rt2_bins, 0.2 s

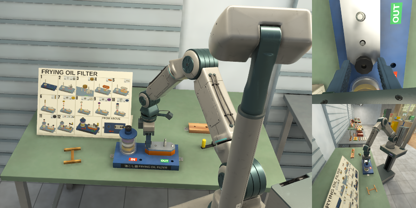R 599 62 84, -1 -1 -100, -92 39 1, 43. Base. Camera -513 563 1060, 76 -36 -54, -41 -91 4

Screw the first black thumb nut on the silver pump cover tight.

0 128 128 128 128 128 129 209 128 128 128
